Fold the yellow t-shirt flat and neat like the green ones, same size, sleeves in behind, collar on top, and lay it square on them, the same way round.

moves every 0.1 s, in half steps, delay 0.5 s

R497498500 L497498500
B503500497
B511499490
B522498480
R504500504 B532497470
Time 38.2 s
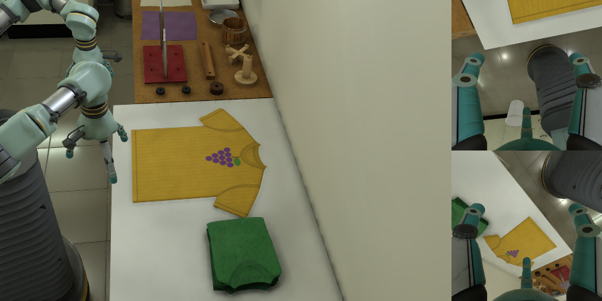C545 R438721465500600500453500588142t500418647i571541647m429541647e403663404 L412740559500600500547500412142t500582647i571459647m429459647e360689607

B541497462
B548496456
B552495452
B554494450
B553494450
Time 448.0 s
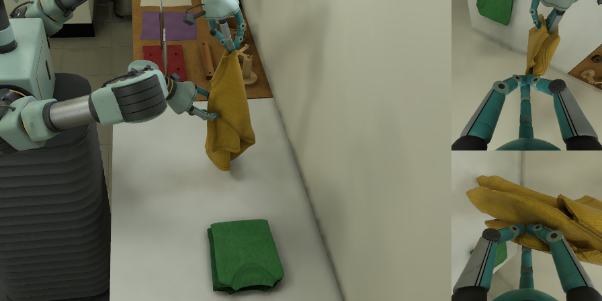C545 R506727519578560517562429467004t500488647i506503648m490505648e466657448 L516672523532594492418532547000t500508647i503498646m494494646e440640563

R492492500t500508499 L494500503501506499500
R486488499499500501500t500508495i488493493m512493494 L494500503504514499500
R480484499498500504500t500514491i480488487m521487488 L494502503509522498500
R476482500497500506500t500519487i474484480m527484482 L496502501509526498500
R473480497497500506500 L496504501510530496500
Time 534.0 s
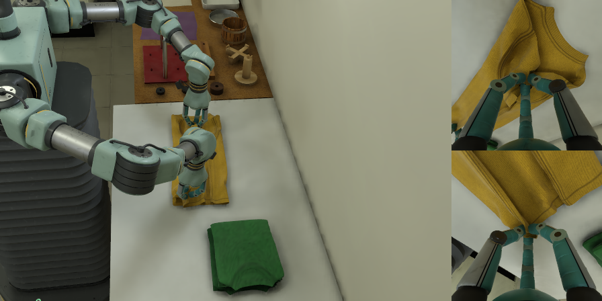C545 R490786492487599508532512406002t500493648i510505646m494507648e463697433 L493785571496600496520505598004t500509648i509496648m493493647e447707623

hold
R496500498 L499500501
R496504498 L499504501
R496508498 L500506500
R497510500e504504507 L500508500
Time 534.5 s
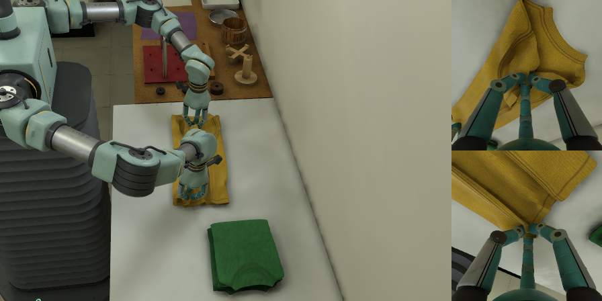C545 R491787492489599508516510402002t500493648i510505646m494507648e464698433 L493785571496600496520505598004t500509648i509496648m493493647e447707623

R496510501e504504510 L501508501
R496510501 L500510503
R497506500 L501504501
R494510500 L499510501
R496506498
R497500500
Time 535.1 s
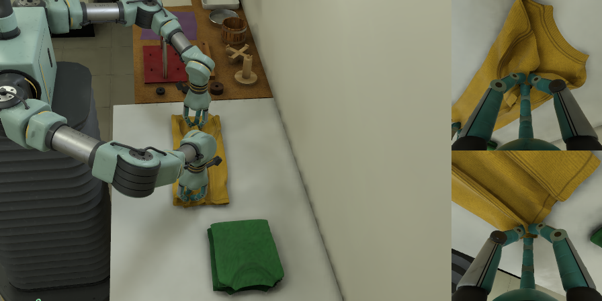C545 R491789492489599508516510402002t500493648i510505646m494507648e464699434 L493786571496600496520505598004t500509648i509496648m493493647e447708622

hold
hold
hold
Rt500516490i481490488m518486486 Lt500484490i478512484m518514486
Rt500503495i492496494m505493493 Lt500496495i491504492m505507493
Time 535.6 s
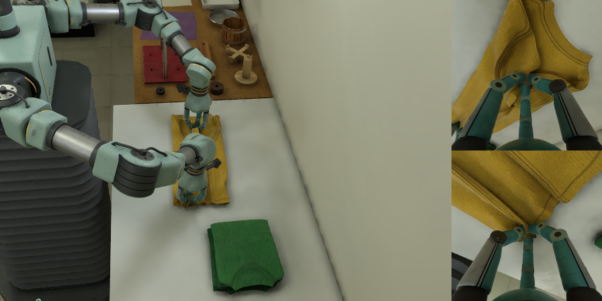C545 R491791492489599508516510402002t500493648i510505646m494507648e464699434 L494788571496600496520505598004t500509648i509496648m493493647e447709621

Rt500488498i506504499m490502498 Lt500511498i507495497m491498498
Rt500484499i510508500m485506499 Lt500515500i512492499m485495500
Rt500484500i512509502m484508501 Lt500516500i514491500m484493501
R499496501t500492500i508505501m491505501 Lt500508501i509494501m491495501
Ri503502501 Lt500502500i504498500
Rt500501500
Rt500502500i496498499m504498499 Lt500499500
Rt500507498i490494496m510494496 L497496500
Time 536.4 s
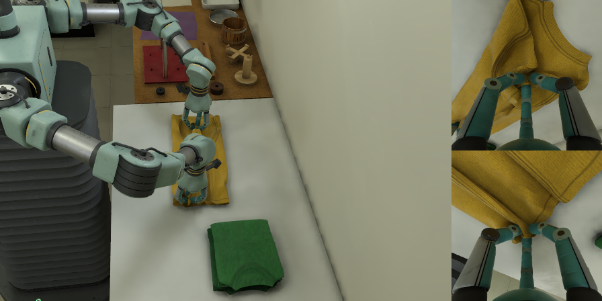C545 R491791492489599508516510402022t500480646i516509645m485509646e464699434 L494788571496600496520505598023t500521646i516491646m484490646e447709621

R500498500t500511496i485491493m515491493
Rt500508497i490494495m510494496 L500496500
R500498500t500502500i497498500m502499500
R500496500i503502503m497502503 L499496501
Rt500498502i504502503m496502503 L499496501
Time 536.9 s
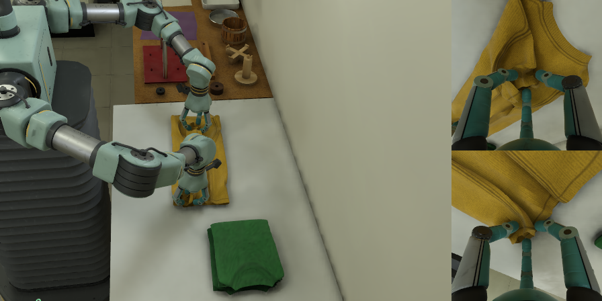C545 R491791492489599508516510402026t500478646i518510645m483510645e464699434 L494788571496600496520505598035t500525646i522487646m478487646e447709621

R500496500i503502502m497502502
Rt500498501 L499496501
R500498500t500499501i502501501m498501501
Rt500499501
Rt500494501i508505502m492505502
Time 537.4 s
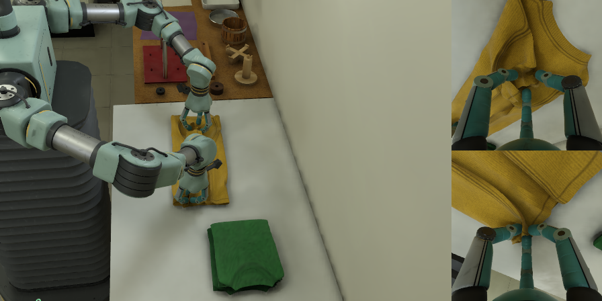C545 R491791492489599508516510402012t500484644i511506644m489506644e464699434 L494788571496600496520505598035t500525646i522487646m478487646e447708621

hold
hold
hold
hold
hold
